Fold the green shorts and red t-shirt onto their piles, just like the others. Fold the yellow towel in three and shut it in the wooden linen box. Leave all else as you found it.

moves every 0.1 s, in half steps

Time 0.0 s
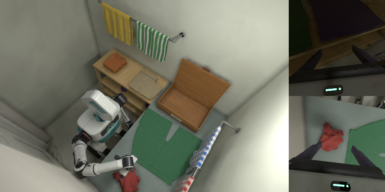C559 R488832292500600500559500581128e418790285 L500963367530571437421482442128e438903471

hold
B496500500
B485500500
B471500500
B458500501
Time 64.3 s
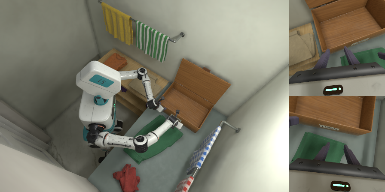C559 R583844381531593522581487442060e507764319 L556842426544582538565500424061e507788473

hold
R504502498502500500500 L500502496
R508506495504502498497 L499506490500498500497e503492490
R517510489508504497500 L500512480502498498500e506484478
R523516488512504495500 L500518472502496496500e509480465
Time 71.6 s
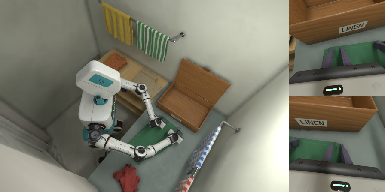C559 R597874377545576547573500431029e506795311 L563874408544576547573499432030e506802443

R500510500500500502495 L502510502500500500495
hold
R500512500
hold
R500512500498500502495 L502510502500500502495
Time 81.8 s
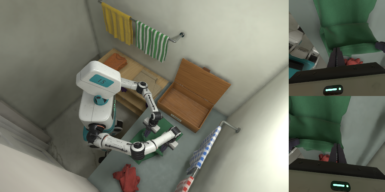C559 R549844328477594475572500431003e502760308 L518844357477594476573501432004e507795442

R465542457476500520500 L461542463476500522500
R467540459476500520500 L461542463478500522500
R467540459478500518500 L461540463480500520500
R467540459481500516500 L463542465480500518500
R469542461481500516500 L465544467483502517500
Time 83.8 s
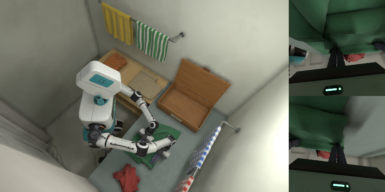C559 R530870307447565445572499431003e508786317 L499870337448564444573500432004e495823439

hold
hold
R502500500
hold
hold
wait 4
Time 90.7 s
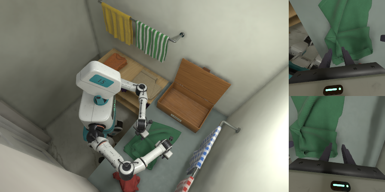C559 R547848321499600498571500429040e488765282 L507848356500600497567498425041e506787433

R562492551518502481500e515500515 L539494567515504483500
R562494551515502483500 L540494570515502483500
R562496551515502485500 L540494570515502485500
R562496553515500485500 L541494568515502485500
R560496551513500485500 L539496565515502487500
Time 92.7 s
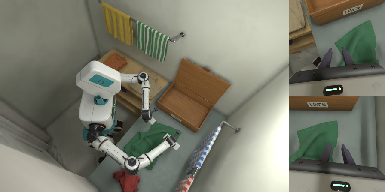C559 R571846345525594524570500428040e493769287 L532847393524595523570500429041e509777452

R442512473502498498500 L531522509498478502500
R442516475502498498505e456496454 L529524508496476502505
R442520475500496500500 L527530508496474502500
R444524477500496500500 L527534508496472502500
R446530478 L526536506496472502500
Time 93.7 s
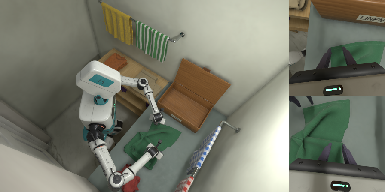C559 R543862333526593527573500431048e472775267 L545866397508597525594500467049e509791448

R480550494 L506536500
R486540495 L504528500e498508496
R492526497 L502520500
R496516500 L500512500
R498508500 L500506500
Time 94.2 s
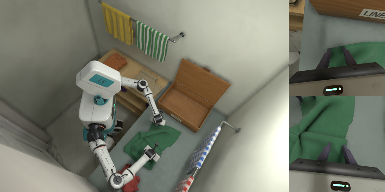C559 R540871332526593527572500431048e472778267 L546874397509597524594500467049e508794447

hold
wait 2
R502502500 L500502500
R502504502 L500504500
R502504502 L500506502
R502504500
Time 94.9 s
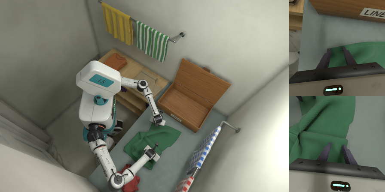C559 R540872332526593527573500431048e472778267 L546875397509597524594500467049e508794447

R502504500
R500504502 L502502500
R500504502
L500504500
hold
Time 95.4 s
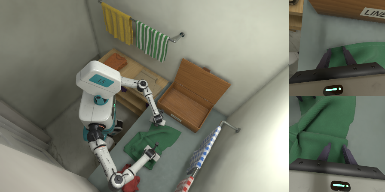C559 R540873332526593527573500431048e473779267 L546875397509597524594500467049e508794447

R500502500
R502504500 L500504502
R502504500
R502504502
R502506502
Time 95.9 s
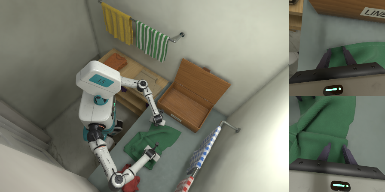C559 R541874332526593527573500431048e473779268 L546875397509597524594500467049e508794447

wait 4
L500506502
R500504502
L500504502
hold
R502506500500500500490 L500504502500500500490
R502506500500500500490 L500504502500500500490
R500504502500500500490 L500504502502500500490
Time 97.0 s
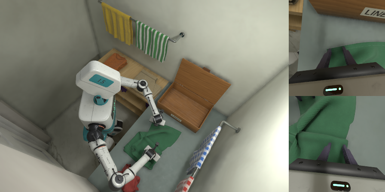C559 R541874333526593527573500431048e474779268 L546875397509597524594499467048e508795448

hold
R502506498 L502506500500500500503
R502506498498500500503
R502506498498500500496 L502504500500500500496
hold
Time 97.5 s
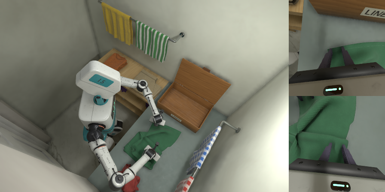C559 R541874333526593527573500431042e474779268 L546875397509597524594500467039e508795447

hold
R500504500500500500492
hold
hold
R500506498500500500494 L500504502500500500492
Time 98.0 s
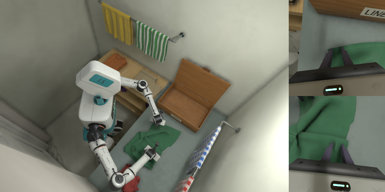C559 R541874333526593527573500431034e474779268 L546875397509597524594500467035e508795447

hold
hold
R500508498498500500500
R500506498498500500493 L502506500500500500495
R500506498
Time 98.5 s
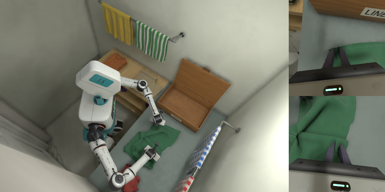C559 R541874333526593527573500431022e474779268 L546875397509597524594499467023e508795447

R502508498500500500493 L500504500500500500492
hold
R500506498498500500492 L502506500500500500492
R500506498498500502492 L502506500500500500493
R498506498500500502500 L502504500502500500495
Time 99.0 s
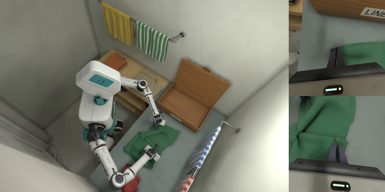C559 R541874333526593527573500431008e474779268 L546875397509597524594499467005e508795447

hold
L502506502500500500500
R500508500
hold
R498506498 L502504500
hold
L502506502
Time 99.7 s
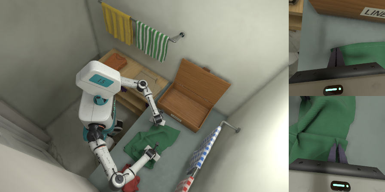C559 R541874333526593527573500431008e474779268 L546875397509597524594500467003e508795447

hold
L502504500
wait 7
R500508500
hold
R498506498
hold
hold
hold
hold
R500508500
hold
hold
R498506498
hold
hold
R500508500
hold
R498506498
hold
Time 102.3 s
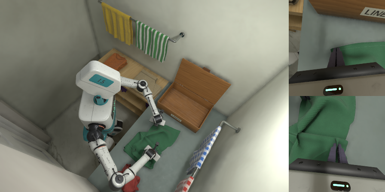C559 R541874333526593527573500431008e474779268 L546875397509597524594500467003e508795447

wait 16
R500504500 L502504502
R500500500 L502502502
R500494500 L504498502500502500500
R500484500 L506492504500504500500
R502476502500500500495 L507486507500504500500
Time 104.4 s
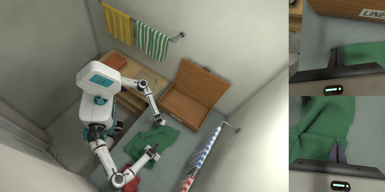C559 R541872333526593527573500431005e474779268 L547874398509597524594500465003e508794448

R506470504 L507484509500506500500
R509470509 L511484513502508500500
R513472513 L517484517502512500500
R517480517 L518486520500514500500
R520484522 L518488520500514500500
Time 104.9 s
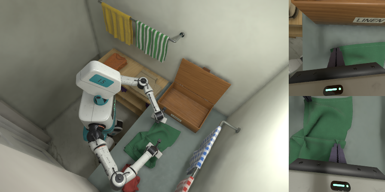C559 R544865336525593527573500431002e475777269 L550870402512597523590500456003e509792452

R522488524 L518492520500514500500
R524492524 L518494520500514500500
R524496526 L518496520500512500500
R526498526 L517496517500512500500
R524500524 L517498517500514500500
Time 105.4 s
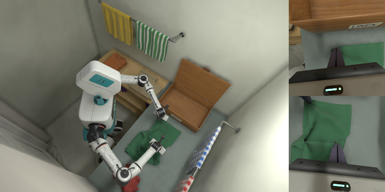C559 R551863343525593527573500431002e482776274 L555868407515597521583500445003e509790457

R524502524 L519502518500512500500
R524506524 L517504517502510500500
R524512522 L515506515502510500500
R522514520 L513506513500512500500
R520516520e522500524 L513506511500510500500
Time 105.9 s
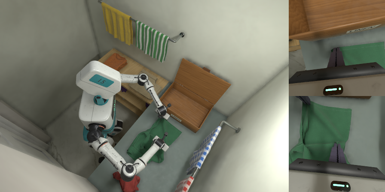C559 R557866350525593527573500431002e489777281 L559869411517597520577500436003e509790460

R517514517e520502522 L509508509500508500500
R513512511 L507508507500506500500
R509510507 L506504504
R506506504 L504504504500502500500
hold
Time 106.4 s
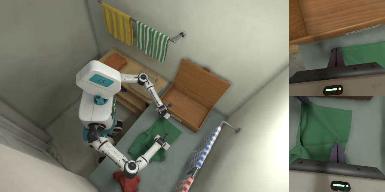C559 R559868352525593527573500431002e493778285 L561871413517597519574500433003e508791461

hold
R500500500
hold
R500500500500500500510 L500500500500500500510
R500502500500500500507 L500502500500500500507
R502504500500500500524 L500504500500500500524
R502506500 L500508500
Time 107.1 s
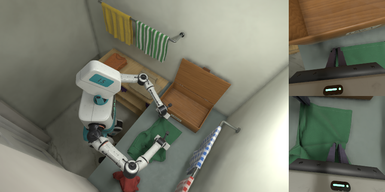C559 R560869352525593527573500431012e493778285 L561871413517597519574500433013e508791461

R500506500500500500523 L500510500500502500526
R500506500 L500508500
L500506500
hold
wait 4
R500500500500500500510 L500500500500500500510
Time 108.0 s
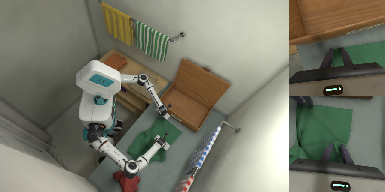C559 R560870352526593527573500431035e493779285 L561873413517597519574500433035e508792461

hold
hold
hold
hold
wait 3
R500494500 L498492498
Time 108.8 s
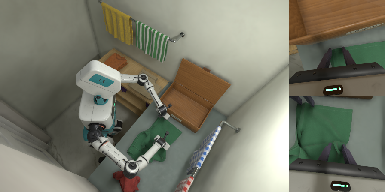C559 R560870352525593527573500431045e493779285 L561873413517597519574500433045e508792461

R500484498 L496484498
R500468496 L494468498
R501456492 L488456495
R501446486498502502500 L479444488500504500500e501464512
R502442476496502504500 L469436483500508502500
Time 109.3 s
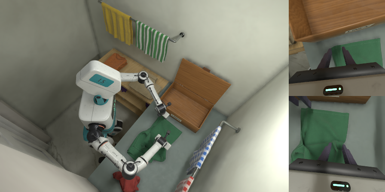C559 R560860350525593526572500431045e491775283 L558863411518597519573500432045e509787463

R499444466493504507500 L457438480498518504500
R497452458491506509500 L448446478495526508500
R498458452491508511500 L438452475495530510500
R498462446491508511500 L432456474497528510500
R497468442489506511500e492478499 L426464474497526508500e499478510
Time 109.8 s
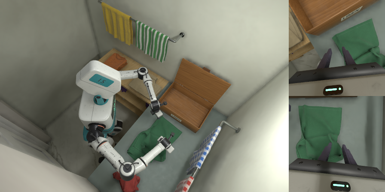C559 R560847338519597518568501427045e488769281 L543848405516598511555501417045e508780468

R497472440489506511500e492480499 L424468474495526508500
R497478440491506509500e492490495 L422474474497526508500
R497484436491506509500e491492493 L422480474497524508500
R495488435491504509500 L420486471497522508500
R495492439493504507500 L424490476497518508500
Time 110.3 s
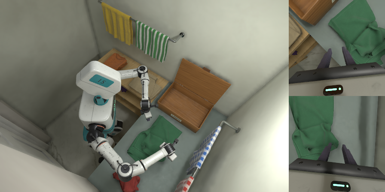C559 R559841319510599509564500423045e486766280 L519841396512599505532501405045e508776469

R496494448494504505500 L434494479498516506500
R497498458496504506500 L447498484498512504500
R500500472496502504500 L465500489498508504500
R499500482 L479500492
L490500495500502502500
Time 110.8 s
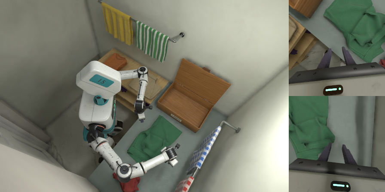C559 R558841311507600506563500422045e485766278 L508841393509600502524500403045e508777467

hold
L500500500
hold
hold
R503500506500504500500 L500502498
R509500515500506500500 L500502496500502500500
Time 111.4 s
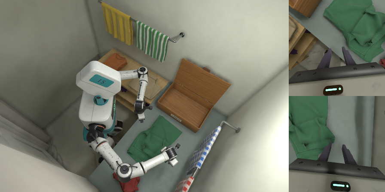C559 R559841312507600505561500421045e485766279 L508841393509600502524500403045e508777466

R514502527498510502500 L502504494498502502500
R519502542496516502500 L503506490498502502500
R524504556496522502500 L503508488496504502500
R527506566496526502500 L503510484496506502500
R524508576496528502500e543488564 L507512485496506502500
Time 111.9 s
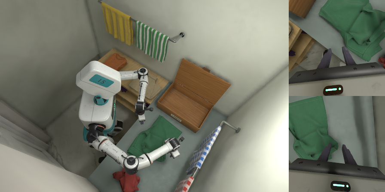C559 R564842326505600501545498411045e494765289 L509843389507600499520498402045e508779465

R520510580494530502500e541490568 L505514484496506502500
R514510577494532502500 L505516486494506502500
R508514577494532502500 L505516486494506503503
R502516574494530502500 L507518489494506503500
R496516574494526500505 L507520491494508502505
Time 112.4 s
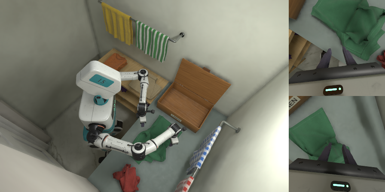C559 R567845347502600493517493402045e504764308 L511848386504600493514493401050e509782465

R490518573494520500500 L509520491494508502500
R482522575494514500508 L509520493494510502504
R474526572494510502500 L508522495494510502500
R470528570494508502500 L508522495492510501500
R466528567494508500500 L506522497492510501500
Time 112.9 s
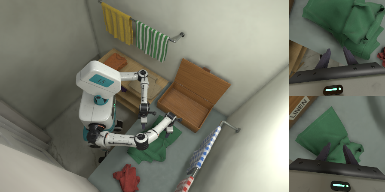C559 R560852367501599486505486401053e508766323 L513854384502599487505487401054e508787468

R463528561494508500504 L506520497494508502504
R464526551496508500500 L506518498496508502500
R471520538498506502500e501500532 L506514498496506502500
R480514524498504502500e500498524 L504508500e500500506
R489506515e501502512 L502504500498502500500
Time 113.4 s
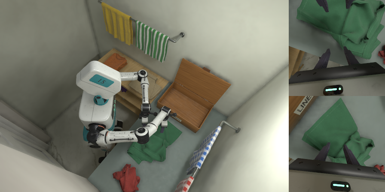C559 R553857378500598483499483402057e509767333 L514857384500599483500483401058e507790470

R493504507
hold
hold
hold
B500500496
B500500487
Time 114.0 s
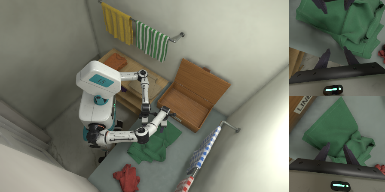C559 R552858378499598483498483402057e509768333 L515858383500598483498483402058e508790470

B500500474
R500500496 L498500498 B500500460
B500500448
L500502498 B500500439
L500502498 B500500433
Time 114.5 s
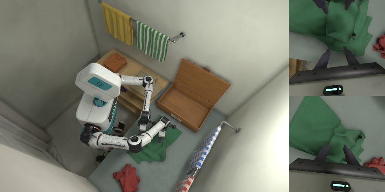C559 R546858353496598483480483403057e498768319 L511858365496598483480483403058e519790454

R498500498 B500500429
B500500427
B500500429
B500500434
B500500441
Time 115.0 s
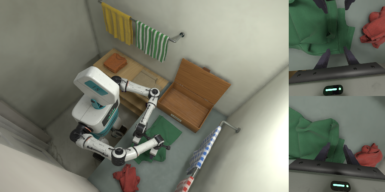C559 R531858321492599485456483412057e474767301 L500858342492599485456483412058e531790425

R502500502 B500500450
B500500462
B500500475
L502498502 B500500489
R502500504
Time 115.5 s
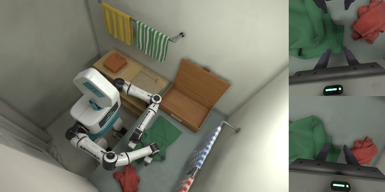C559 R523858310491599486447483417057e462768295 L494858334491599486447483417058e534790411

hold
R500500500
hold
hold
hold
R500500500500498500500 L506498502500502498500
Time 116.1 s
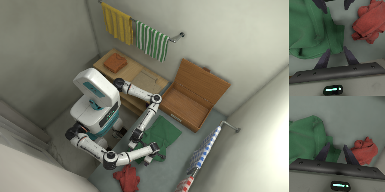C559 R523858310490598486447483417057e463768295 L494858334491598486447483417058e534790411

R502500500502494498500 L511498507498506498500
R504498498502488498500 L523496512496510496500
R504496498502482498500 L535492517497514494500
R506496498504476496500 L547490520497522490500
R506498498506472495497 L556490525495526488497
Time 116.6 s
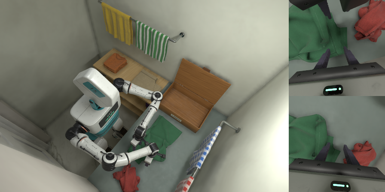C559 R524857310494599487458486410057e461767293 L502856338494599484436484425058e537789417

R506498500506470495500 L560490525493528487500
R506498500506468495500 L562490523493530487500
R508498501506466497500 L563492519495530486500
R506500500506466497500 L561494517495528486500
R506500502506466495500 L557494513493528485500
